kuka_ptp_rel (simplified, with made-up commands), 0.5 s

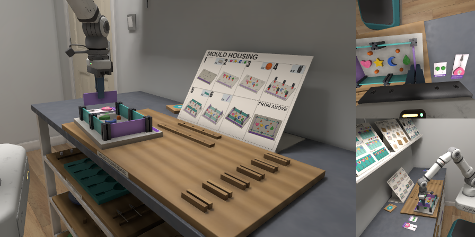R joints -53 31 98 0 51 44, 389 439 114, 0 0 -100, -16 99 0, 3. Torso joints 449. Camera 241 -497 305, 41 86 -29, 90 -43 2

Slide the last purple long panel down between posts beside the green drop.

PTP_REL {A1 -0.01, A2 0.75, A3 0.33, A4 -0.01, A5 -1.07, A6 0.01}
GRIP(0.0)
